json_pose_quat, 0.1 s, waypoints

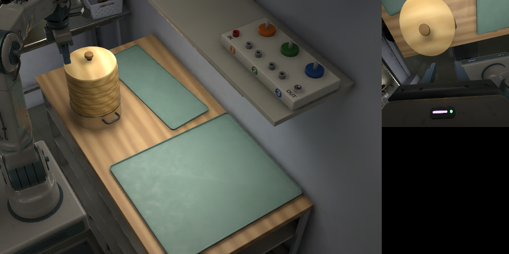R 319 291 350, 0 1 -100, -13 -99 -1, 46. Base. Camera -55 -1014 1442, 37 56 -74, 85 -53 2
{"arm": {"position": [0.319, 0.291, 0.350], "rotation": [0.003, -0.998, 0.066, 0.001], "gripper": 0.046}, "base": [0.000, 0.000, 0.000]}

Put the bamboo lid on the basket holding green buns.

{"done": true}
